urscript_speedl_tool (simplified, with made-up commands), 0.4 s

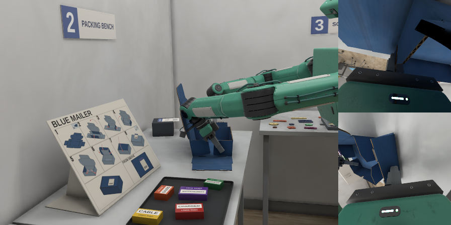R 214 401 1673, -9 80 -59, 10 59 80, 0. L 194 413 1335, 56 83 -5, 10 0 100, 2. Base. Camera 449, -1 19 98, 100 4 0

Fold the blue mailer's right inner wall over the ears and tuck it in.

right: speedl(in_tool([0.000, -0.085, -0.048, -0.45, 0.01, 0.00]), a=5)
right: rq_move(119)
left: speedl(in_tool([0.000, 0.000, 0.000, 0.00, 0.00, 0.00]), a=5)
left: rq_move(254)
set_base([0.000, 0.000, 0.000])
